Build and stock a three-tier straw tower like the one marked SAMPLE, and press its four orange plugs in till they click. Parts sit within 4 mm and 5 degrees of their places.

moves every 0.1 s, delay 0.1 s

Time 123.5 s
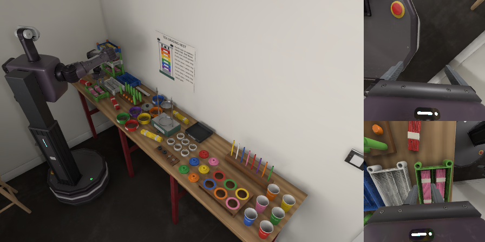C541 R325801714500600500425500434034e370703665 L191928639500600500402500520110e187783646

R550489495500499500500
R549490495
R548491495
R545492496e510496482
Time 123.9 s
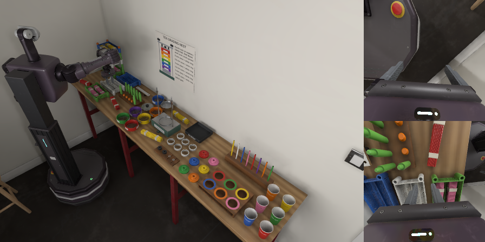C541 R347796712499600500425500434034e379701653 L191928639500600500402500520110e187783646

R537495496
R529496497500499499500
R520497497
R511497498
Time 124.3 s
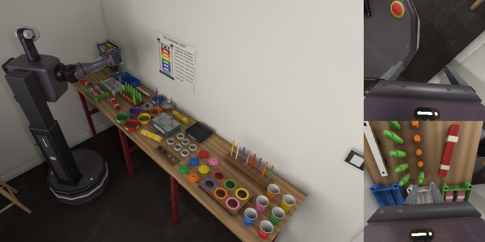C541 R362794711500600500426500433034e384700646 L190928639500600500402500520110e187783646

R504498499
hold
hold
hold
hold
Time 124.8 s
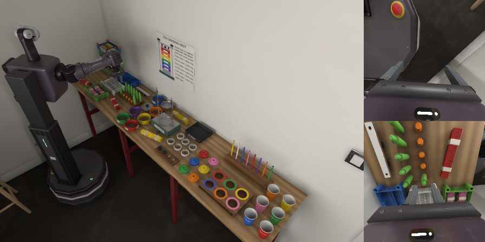C541 R364794711500600500426500433034e384700644 L190928639500600500402500520110e187783646

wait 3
R499506500500499500500
R499513500500498500500
R499521500
R499525500
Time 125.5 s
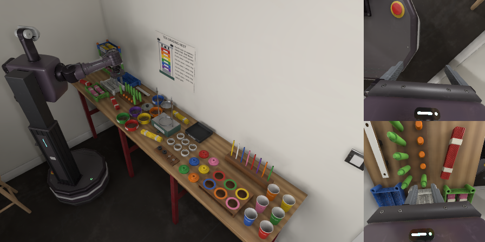C541 R364798712500600500427500432034e384701645 L190928639500600500402500520110e187783646

R499525499
R499521499
R500515499e497504506
R500509499
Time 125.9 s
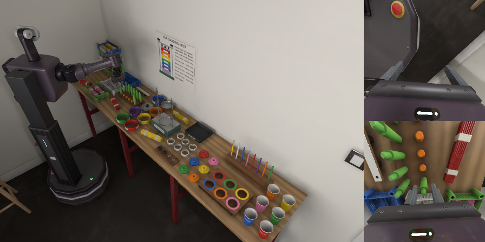C541 R364809712500600500427500432034e383706648 L191928639500600500402500520110e187783646

R499503500
hold
hold
R500499499500500500466
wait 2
